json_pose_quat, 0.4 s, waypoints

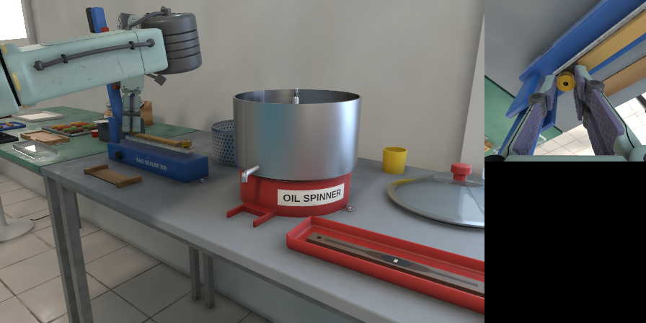R 700 268 864, -9 7 -99, -64 -77 0, 23. Base. Camera 146 -601 1048, 73 63 -29, 65 -76 -2
{"arm": {"position": [0.700, 0.268, 0.864], "rotation": [0.018, -0.940, 0.337, 0.054], "gripper": 0.023}, "base": [0.000, 0.000, 0.000]}

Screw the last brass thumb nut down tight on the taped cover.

{"arm": {"position": [0.699, 0.267, 0.864], "rotation": [0.039, -0.725, 0.687, 0.042], "gripper": 0.000}}
